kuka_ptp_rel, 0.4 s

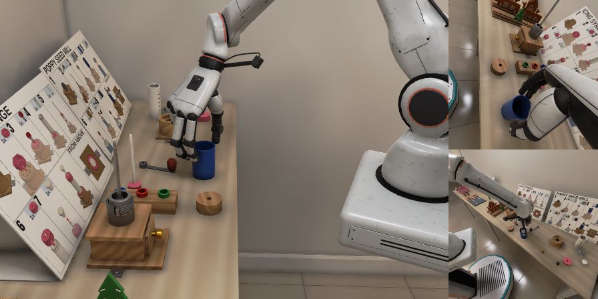R joints 15 26 107 21 62 -131, 569 -32 84, -4 -13 -99, 26 96 -14, 74, tips 21 19 177, 34 114 178, 9 114 178, -14 57 93, -31 55 85. Torso joints 521. Base. Camera 105 914 606, 35 -82 -45, -91 -40 2

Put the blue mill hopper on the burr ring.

PTP_REL {A1 0.03, A2 0.55, A3 0.16, A4 0.53, A5 -0.66, A6 -0.37}
GRIP(73.7)
